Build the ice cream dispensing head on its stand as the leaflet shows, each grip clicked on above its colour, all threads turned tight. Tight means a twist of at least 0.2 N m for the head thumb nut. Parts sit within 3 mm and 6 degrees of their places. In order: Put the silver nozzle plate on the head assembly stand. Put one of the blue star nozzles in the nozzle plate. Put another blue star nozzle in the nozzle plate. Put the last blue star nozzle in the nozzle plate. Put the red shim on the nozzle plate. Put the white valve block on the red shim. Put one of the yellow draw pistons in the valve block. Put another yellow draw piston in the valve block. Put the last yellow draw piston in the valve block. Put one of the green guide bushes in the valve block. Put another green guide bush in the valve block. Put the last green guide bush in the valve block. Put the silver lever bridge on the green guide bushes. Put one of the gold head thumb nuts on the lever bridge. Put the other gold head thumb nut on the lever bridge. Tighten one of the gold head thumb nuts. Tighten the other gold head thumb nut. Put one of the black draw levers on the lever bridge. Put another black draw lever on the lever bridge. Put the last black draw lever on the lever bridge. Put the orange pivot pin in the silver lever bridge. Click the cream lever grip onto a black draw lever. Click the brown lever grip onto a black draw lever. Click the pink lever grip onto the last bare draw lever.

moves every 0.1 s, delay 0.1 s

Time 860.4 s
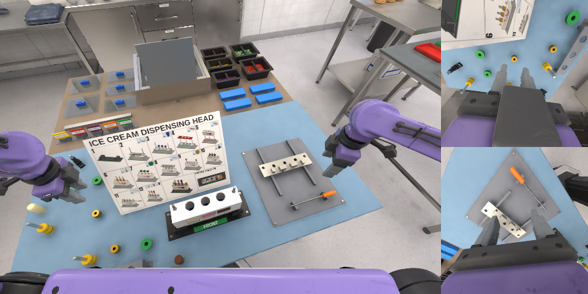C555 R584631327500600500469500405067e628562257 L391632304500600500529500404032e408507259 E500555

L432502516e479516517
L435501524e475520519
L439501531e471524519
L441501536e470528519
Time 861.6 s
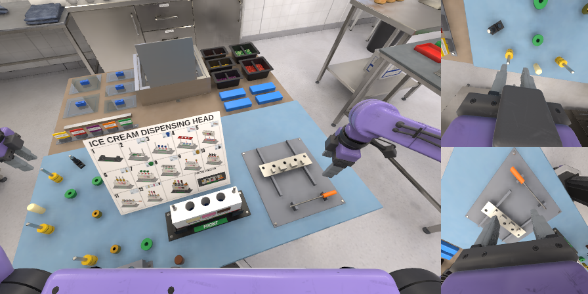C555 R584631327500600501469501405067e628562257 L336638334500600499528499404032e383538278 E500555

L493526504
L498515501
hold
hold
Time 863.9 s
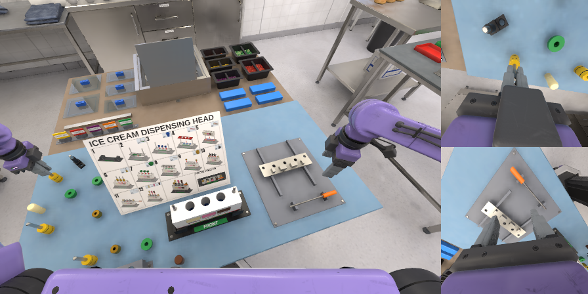C555 R584631327500600500469500405067e628562257 L333657336500600500529500404009e379555284 E500555

L510457493
L520450485
L533455475500502500500
L544465466e522442475
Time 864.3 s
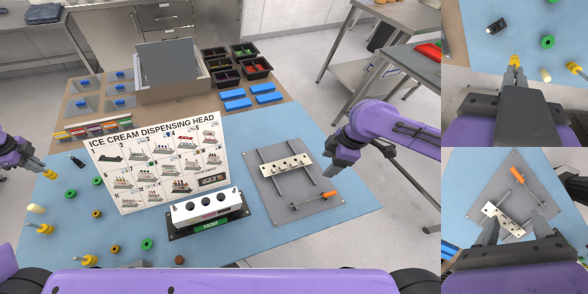C555 R584631327500600500469500405067e628562257 L336646334500600501528501404009e381544280 E500555

L551478460499503500500
L554484458499503500500
L555488457499503499500
L556489458499503499500
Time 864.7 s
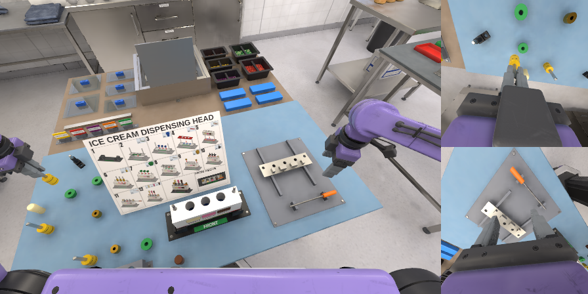C555 R584631327500600500469500405067e628562257 L351637322499600501526501403009e388525272 E500555

L558490460499503499500e535465481
L560489464499503499500e541467486
L563489469499503499500
L565489475499503500500
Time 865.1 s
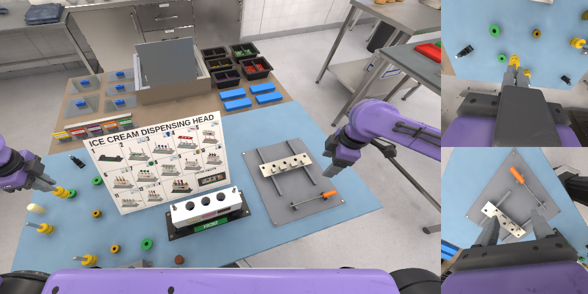C555 R584631327500600500469500405067e628562257 L369633309500600501522501403009e400513265 E500555

L567489483500504500500
L568489492e546482492
L568489504500504499500e545487498
L566489514499503499500
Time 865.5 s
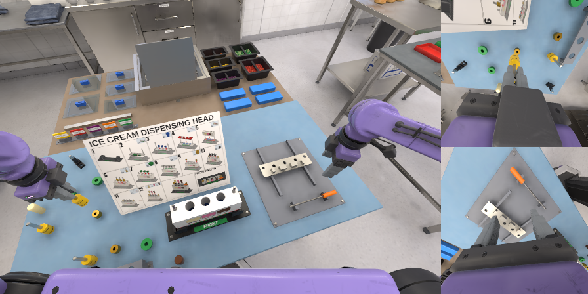C555 R584631327500600500469500405067e628562257 L391629303499600501519501402009e414505260 E500555

L565490523499503499500
L565491527499503499500
L565491526500503499500
L566491523500503499500
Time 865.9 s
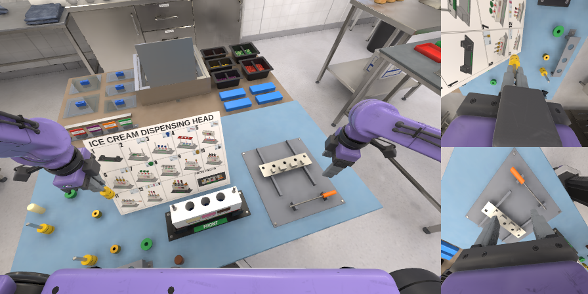C555 R584631327500600500469500405067e628562257 L412626308499600500516500401009e428503261 E500555

L568490520500503499500
L569490517500503499500
L570490514500504499500
L570490511
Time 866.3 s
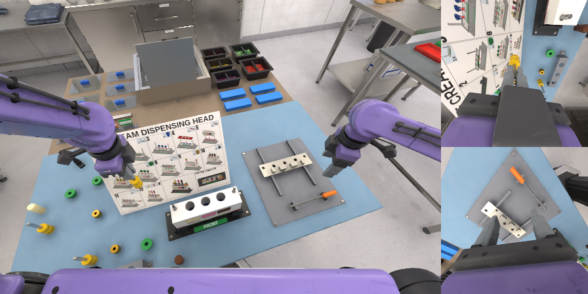C555 R584631327500600500469500405067e628562257 L434622315499600500512500401009e439503262 E500555

L571490508500503499500
L571490506500503499500e518503500
L572490505500504499500e508503506
L571490504e500504512
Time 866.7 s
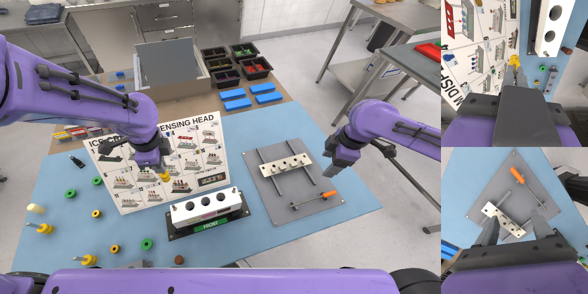C555 R584631327500600500469500405067e628562257 L457619318499600500509500400009e448503261 E500555

L571490504500503498500e498505517
L571490503500503498500e499508521
L572489503500503498500e502510525
L572489502500504499500e505513528
